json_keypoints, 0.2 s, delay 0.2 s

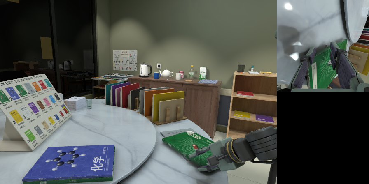R 683 1 8, 22 -73 -64, 18 -61 77, 37. Base. Camera 1038 490 379, -25 -95 -21, -97 25 1
{"arm": {"points": [656.4, 89.6, 85.4, 677.7, 19.0, -13.5, 688.2, -16.1, 30.3]}, "base": [0.0, 0.0, 0.000]}

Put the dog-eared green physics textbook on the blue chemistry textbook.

{"arm": {"points": [659.2, 91.1, 117.1, 681.2, 21.0, 18.1, 692.0, -14.2, 61.8]}, "base": [0.0, 0.1, 0.000]}
